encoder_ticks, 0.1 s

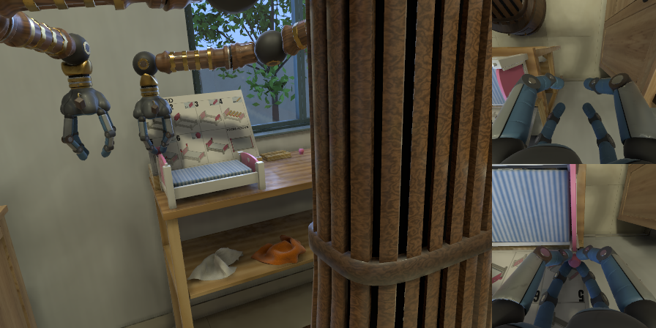R joints -25 75 -77 50 70 -90 30, 620 369 918, 0 0 -100, 73 68 0, 18, tips 0 -18 179, 19 1 178, 0 20 179, -18 0 178. L joints 93 89 -99 117 85 -83 -22, 490 563 963, 0 0 -100, -69 73 0, 61, tips 0 40 178, 40 0 179, 0 -41 179, -40 0 178. Torso joints 344. Base. Camera -561 496 1144, 90 -34 -26, -38 -92 -8
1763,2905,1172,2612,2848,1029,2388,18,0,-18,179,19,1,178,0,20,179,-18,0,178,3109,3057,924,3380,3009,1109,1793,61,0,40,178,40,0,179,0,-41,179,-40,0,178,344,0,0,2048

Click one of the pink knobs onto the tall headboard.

1763,2903,1172,2616,2849,1027,2392,3,3,-2,170,-8,3,161,1,-7,162,4,-1,165,3110,3057,924,3381,3010,1108,1793,60,0,40,179,41,1,179,0,-40,179,-40,0,178,344,0,0,2048
